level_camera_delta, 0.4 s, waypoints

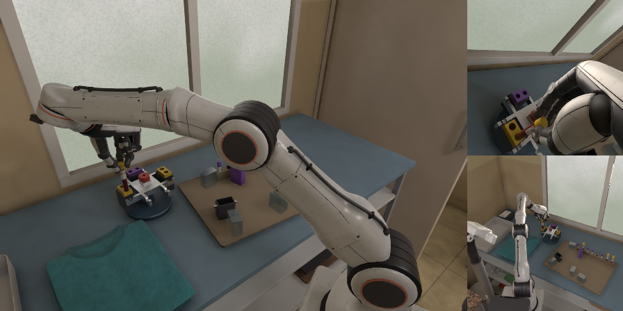R -333 492 754, 4 100 7, 28 -8 96, 9, tips 22 50 176, 34 81 178, 9 80 178, -14 61 79, -31 60 72. Base. Camera 709, 1 52 85, 100 -1 0

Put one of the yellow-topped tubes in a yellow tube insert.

R499506500500500500491t500509498i499496499m500496498r500500500l501500500 B500500500
